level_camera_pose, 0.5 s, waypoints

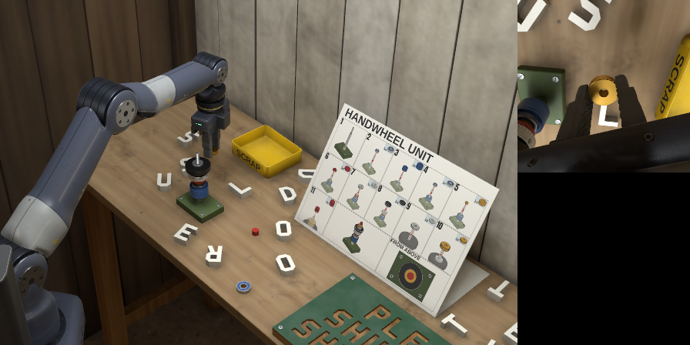R -113 1237 1684, -1 100 0, 44 1 90, 27. Base. Camera 2153, 0 61 79, 100 0 0
R472809671499600500544501590027 B500500500

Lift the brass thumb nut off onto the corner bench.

R472824672500600500571500570000
